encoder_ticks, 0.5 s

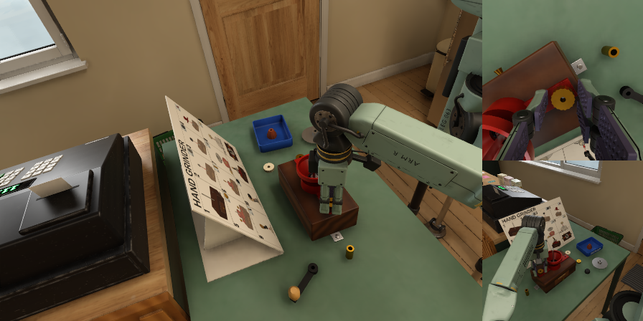R joints -53 105 68 115 67 103 155, 624 -53 109, 0 0 -100, 67 74 0, 34. Torso joints 555. Base. Camera 915 273 672, -23 -69 -69, -87 46 -17
1447,3237,2816,3351,2809,3224,3810,34,555,0,0,2048

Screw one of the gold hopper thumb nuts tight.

1426,3285,2844,3351,2781,3177,3490,34,555,0,0,2048
